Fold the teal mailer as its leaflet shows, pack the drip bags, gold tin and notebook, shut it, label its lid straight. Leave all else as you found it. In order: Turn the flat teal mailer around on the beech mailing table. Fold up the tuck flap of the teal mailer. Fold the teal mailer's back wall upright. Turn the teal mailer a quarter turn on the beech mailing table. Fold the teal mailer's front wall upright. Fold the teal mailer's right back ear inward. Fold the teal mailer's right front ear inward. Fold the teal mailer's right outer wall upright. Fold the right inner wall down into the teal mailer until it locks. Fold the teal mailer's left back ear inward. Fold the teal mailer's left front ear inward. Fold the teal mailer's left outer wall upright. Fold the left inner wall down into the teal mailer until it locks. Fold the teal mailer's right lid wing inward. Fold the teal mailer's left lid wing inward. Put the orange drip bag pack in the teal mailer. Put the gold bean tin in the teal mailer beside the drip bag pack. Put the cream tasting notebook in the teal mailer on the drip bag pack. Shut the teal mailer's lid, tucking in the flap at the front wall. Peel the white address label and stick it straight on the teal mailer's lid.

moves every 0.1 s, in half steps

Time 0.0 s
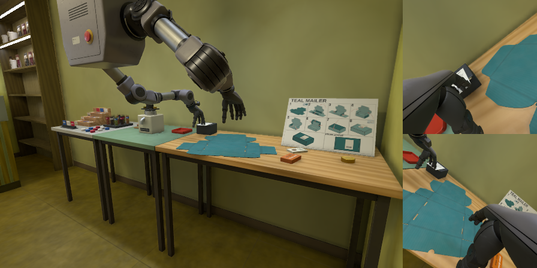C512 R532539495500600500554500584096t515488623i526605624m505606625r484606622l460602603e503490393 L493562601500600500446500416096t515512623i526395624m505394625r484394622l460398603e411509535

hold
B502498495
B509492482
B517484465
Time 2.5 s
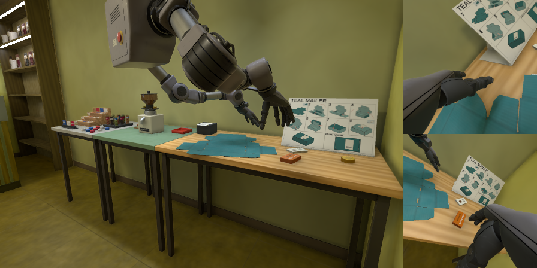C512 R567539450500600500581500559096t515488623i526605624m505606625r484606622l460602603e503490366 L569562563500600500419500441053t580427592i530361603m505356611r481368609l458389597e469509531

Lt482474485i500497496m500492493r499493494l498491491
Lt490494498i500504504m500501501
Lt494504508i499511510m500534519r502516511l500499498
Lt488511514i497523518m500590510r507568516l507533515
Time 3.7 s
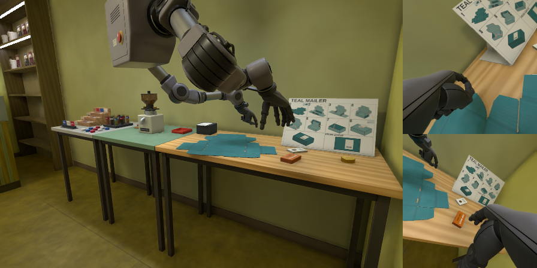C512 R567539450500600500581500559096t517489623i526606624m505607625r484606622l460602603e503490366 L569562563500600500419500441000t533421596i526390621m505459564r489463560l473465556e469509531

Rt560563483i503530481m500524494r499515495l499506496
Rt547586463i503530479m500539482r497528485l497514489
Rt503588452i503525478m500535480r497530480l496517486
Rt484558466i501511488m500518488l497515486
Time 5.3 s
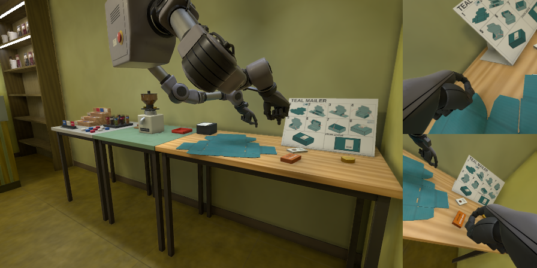C512 R568539450501600500581500559000t533578596i526610621m505540564r489538559l473535556e503491367 L569562565501600501420501440000t533422594i526390621m505459564r489463559l473464554e469509531

R551542492497498497500 L473516570518482492500
R561552494497496495500t500500499 L468516585523478489500
R561562504497494495500 L462514590526476486500
R557566511499492498500 L460508589526478484500
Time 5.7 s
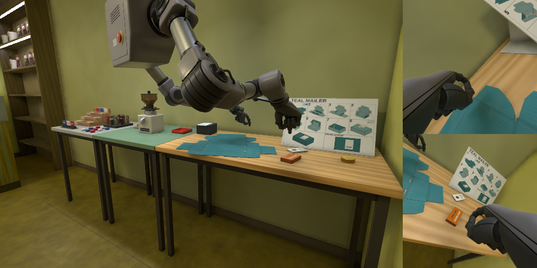C512 R580550449503600498579499561000t533578594i526610621m505540564r489538559l473536554e501505378 L563565582507598517430517430000t533422594i526390621m505459564r489463559l473464554e463513533

R547566528500490498500 L457502584526482484500
R540566538502488499500 L458498582529484482500
R529562550502486500500 L456494574529488480500
R525558559504484501500 L457490570531490481500
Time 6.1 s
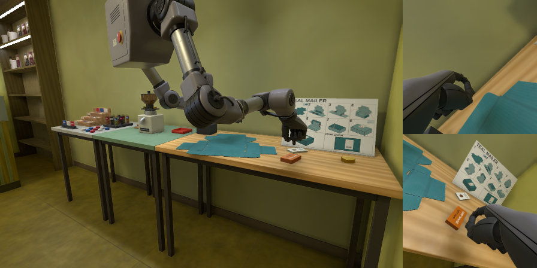C512 R588564457503600499574499568000t533578595i526610621m505540564r489538559l473536554e501517397 L554564600517591537442540429000t533422594i526390621m505459564r489463559l473464554e455518535

R517550568504484499500 L456484564531494481500
R512546573506484499500 L457480558530498478500
R506538578506482499500 L455478549530504478500
R503534581506482499500 L458476537530510478500
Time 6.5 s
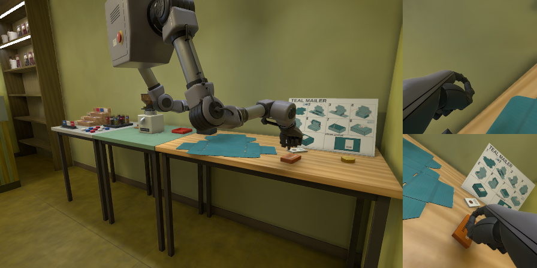C512 R591574472502600504565496576000t533578595i526610621m505540564r489538559l473536554e503523415 L546560613529578556451562439000t533422594i526390621m505459564r489463559l473464554e445522536

R499526584506482499500 L461474524527516480500
R495524583506482499500 L464476512525520481500
R495518583507482497500 L466480498520524484500
R492514584509482498500 L466484486517528488500
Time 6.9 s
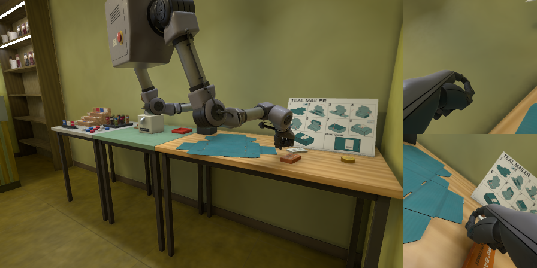C512 R591579490502600508554492584000t533578595i526610621m505540564r489538559l473536554e506524431 L539554616547562563453578459000t533422594i526390621m505459564r489463559l473464554e434525535

R489510588509480498500 L465490475512534493500
R488506584507482497500 L467498465509534498500
R488502569507486497500 L471502468506528501500e458506488
R491500547505490497500 L480506473501520502500e482504471
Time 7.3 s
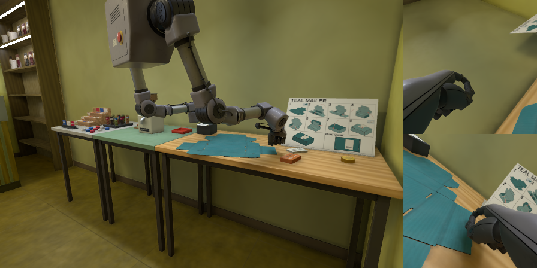C512 R588580508502599514542486589000t533578594i526610621m505540564r489538559l473536554e507523443 L532554610562556555448582476000t533422594i526390621m505459564r489463559l473464554e423527533

R495500532502492499500 L485506476497516503500
R495500532502492499500 L486506480497514503500
R491500537504492499500 L482506481499514506500
R488498549505490497500 L476514472496518509500
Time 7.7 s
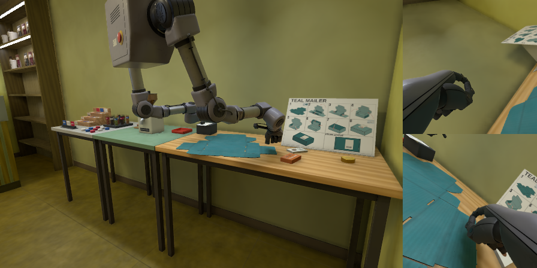C512 R587580515502599517537484592000t533578594i526610621m505540564r489538559l473536554e508522448 L529555605566559546443580481000t533422594i526390621m505459564r489463559l473464554e420528530

R484494566505486497500 L463524456492524515500
R479490581507482496500 L452530452489524520500
R476488585509482496500 L448534451486522523500
R474486582507482496500 L444536452483518527500
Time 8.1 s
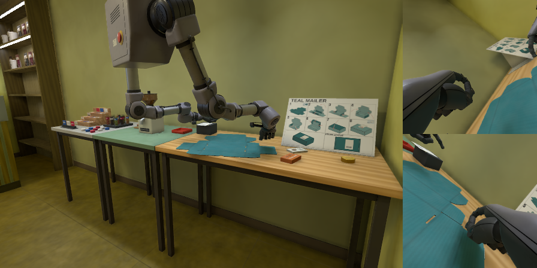C512 R582579531503598522525478594000t533578595i526610621m505540564r489538559l473536554e509520458 L520561594564571531430570486000t533422594i526390621m505459564r489463559l473464554e411528526

R473484580508482494500 L438536457481514528500
R475486570508484494500 L435536462482510531500
R479488555507486496500 L432536465482506533500
R488492532 L431530469482500533500
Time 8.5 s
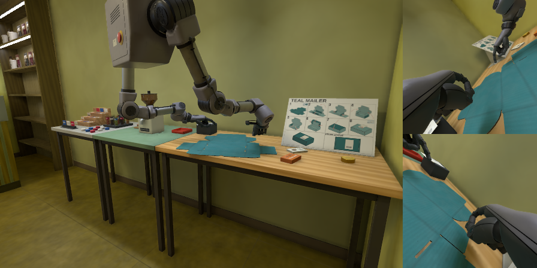C512 R577576545504596527513473595000t533578595i526610621m505540564r489538559l473536554e509516467 L506570585548586516415551484000t533422594i526390621m505459564r489463559l473464554e403528522

L428528473482496533500
L437522479487494530500
L448516486490494524500
L471508491495496513500
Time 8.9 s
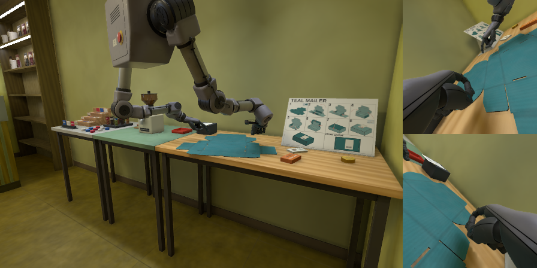C512 R577575547503596527512472595000t533578595i526610621m505540564r489538559l473536554e510515468 L491575580529596508407530476000t533422594i526390621m505459564r489463559l473464554e397526517

L488502497
hold
hold
R500512502 L500514500
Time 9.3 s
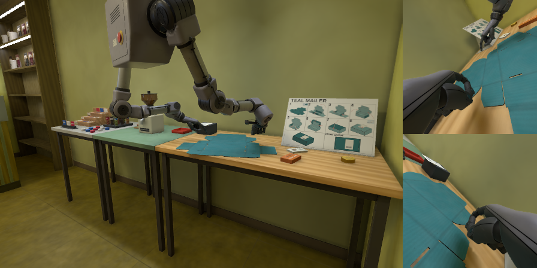C512 R577575547503596527512472595000t533578595i526610621m505540564r489538559l473536554e510515468 L490575580527596508407528475000t533422594i526390621m505459564r489463559l473464554e396526517

R498528501 L500528502
R498540501 L500542502
R498548501 L500548502
R498548501 L500548500
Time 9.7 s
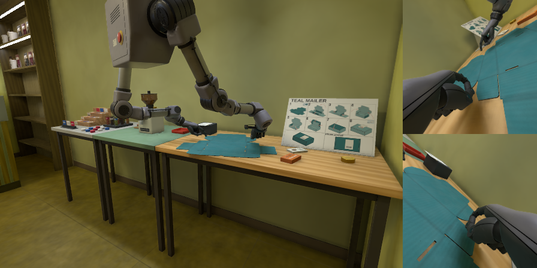C512 R576583548503596527512472595000t533578595i526610621m505540564r489538559l473536554e512514469 L490583580527596507407528476000t533422594i526390621m505459564r489463559l473464554e397527518

R498540500 L502540500
R492530498 L505530497
R488518499 L510518492
R480514497i500498501 L511512488i500501501
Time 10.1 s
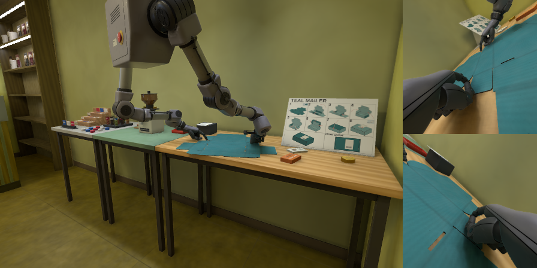C512 R576589548504596528512472595000t533578595i527612620m505540564r489538559l473536554e514512470 L491589580528596508407529476000t533422594i527388620m505459564r489463559l473464554e399527518

R476510496i500498501 L511510486
R479508495i500498501 L509508488i500502501
R482508496i500497502 L507506489i500505502
Ri499494503 Li499505502
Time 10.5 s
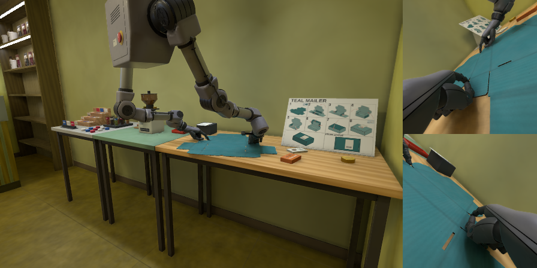C512 R573589548504596529513471595000t533578595i527614619m505540564r489538559l473536554e511514469 L493589578529595508408530475000t533422594i527388620m505459564r489463559l473464554e401527516

Ri500496502 L502508492i499505502
Ri499493503
Ri499493503
Ri499492503 Li500504502 B499500499
Ri499492503 B491501493
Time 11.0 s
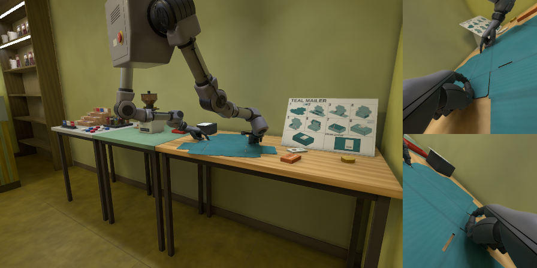C512 R573589548504596529513471595000t533578595i527613620m505540564r489538559l473536554e511515469 L494589578529595508408530475000t533422594i527389621m505459564r489463559l473464554e401527516

Ri499492503 B477503482
Ri499492503 B462505469
Ri499492503 B450507459
L492510490499502506500 B443508453
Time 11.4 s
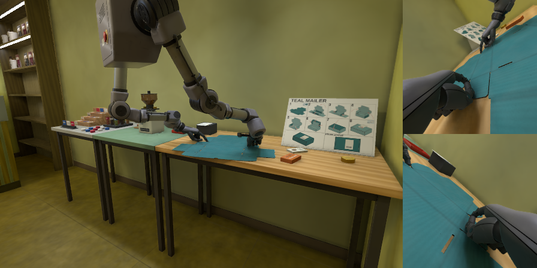C512 R566589530507596529521471593000t533578595i527612621m505540564r489538559l473536554e498514457 L490589567529595506406530482000t533422594i527389621m505459564r489463559l473464554e393527512

R485512492i499491503 L492510492 B443508453
B448507457
Li499506502 B457506464
Ri499490503 B472504476
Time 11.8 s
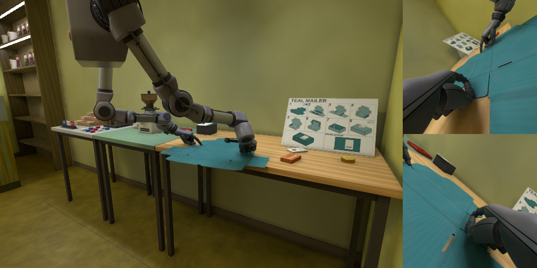C512 R552589503510596528533470590000t533578595i527612620m505540564r489538559l473536554e475515439 L481589549530595502405530494000t533422594i527388621m505459564r489463559l473464554e378527508

B488502489
Ri499489504
Ri499489504
Ri499489504 Li499506502
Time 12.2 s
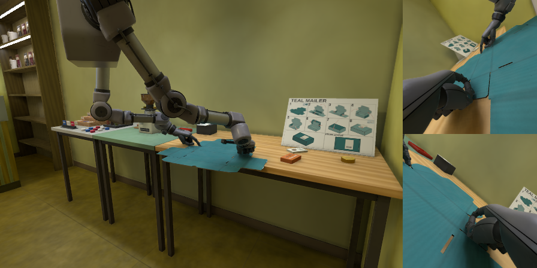C512 R550589500511595528534470589000t533578595i526610621m505540564r489538559l473536554e471515437 L480589547530595501405530496000t533422594i526390621m505459564r489463559l473464554e376527507

Ri499490503
hold
hold
R499500496500492500500 L509500525500506500500
R501500494500484500500 L521500550500512500500
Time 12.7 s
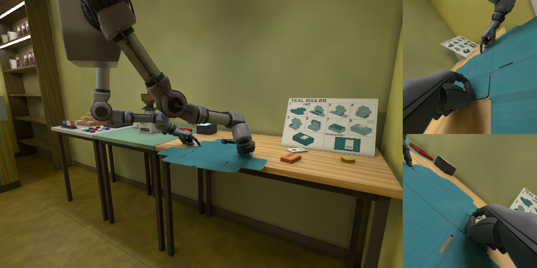C512 R550588500510595529532469590000t533578595i526608622m505540564r489538559l473536554e472515436 L480589548531595500405531498000t533422594i526391622m505459564r489463559l473464554e376527510

R499502494496480501500i499493502 L532502571501516502500
R495502488496478501500i500495501 L540502575501518504500i500502501
R482504481496478501500 L544502574501516504500
R475506476498480501500i500497501 L550500567501516502500i500501501
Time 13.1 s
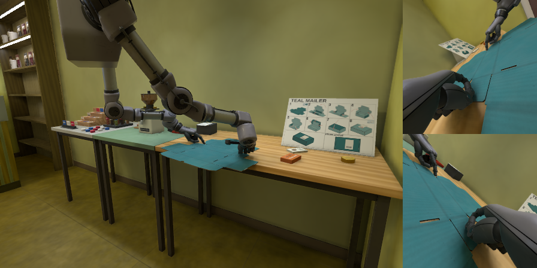C512 R549588498507595530519469593000t533578595i526605623m505540564r489538559l473536554e477512435 L489588563531595497405531510000t533422594i526391622m505459564r489463559l473464554e385527528

R464506469498480501500 L556500557501516502500
R455504463498478501500i500498501 L559500547500516502500
R442504459498478501500i500499501 L557500528500514502500
R434504458498478501500i500499500 L556500513502514500500i500501500
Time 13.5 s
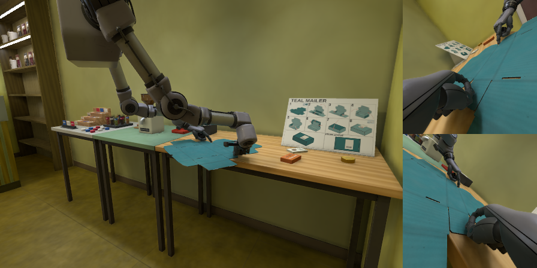C512 R541588491502595530505470595000t533578595i526607622m505540564r489538559l473536554e472517429 L501588573530595494407531520000t533422594i526392623m505459564r489463559l473464554e401523540

R424504455498478501500i500499500 L553500494502516500500
R422504455498480501500i500499500 L548500481501516502500
R416504457498480501500 L543500467500516502500i500499500
R415502461498478501500 L535500457500516500500i500498499
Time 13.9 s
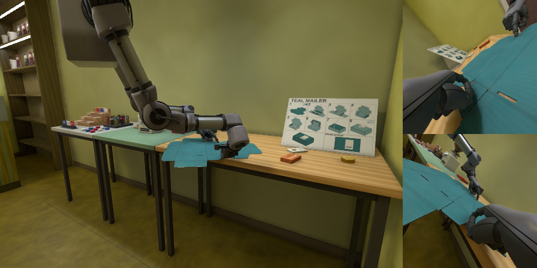C512 R525588482498596529492471595000t533578595i526609622m505540564r489538559l473536554e458524422 L511588570529595491410530532000t533422594i526392622m505459564r489463559l473464554e415520541

R418502464498478501500i500499500 L528500451502516500500
R422502467498480501500 L523500448502516500500
R428500473498480501500i500502499 L519500445500516500500i500499500
R437500479500478500500 L512500447500514500500
